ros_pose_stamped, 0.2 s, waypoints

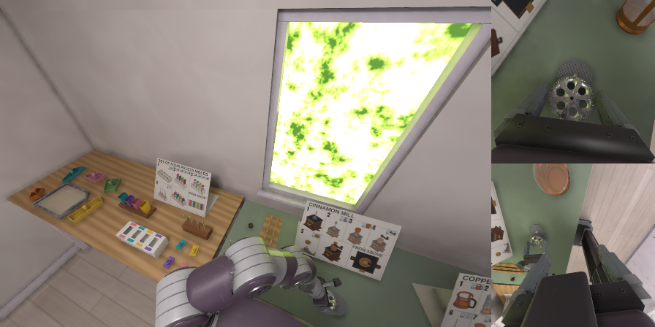R 181 -413 1217, -6 12 -99, -92 -38 1, 94. L 345 -227 918, 16 -57 -81, -96 -27 0, 86. Base. Camera 20 29 1866, 71 28 -65, 37 -93 0
right_pose: {position: {x: 0.1812, y: -0.4126, z: 1.2170}, orientation: {x: -0.829, y: 0.555, z: 0.060, w: 0.034}}
right_gripper: {position: 0.0940}
left_pose: {position: {x: 0.3446, y: -0.2269, z: 0.9177}, orientation: {x: 0.757, y: -0.576, z: 0.247, w: 0.185}}
left_gripper: {position: 0.0864}
base: {forward: 0.0000, left: 0.0000, turn_left: 0.000}

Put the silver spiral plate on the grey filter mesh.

right_pose: {position: {x: 0.1819, y: -0.4127, z: 1.2170}, orientation: {x: -0.831, y: 0.552, z: 0.060, w: 0.033}}
left_pose: {position: {x: 0.3475, y: -0.2426, z: 0.9137}, orientation: {x: 0.757, y: -0.576, z: 0.247, w: 0.185}}
left_gripper: {position: 0.0820}
base: {forward: 0.0005, left: 0.0005, turn_left: 0.001}
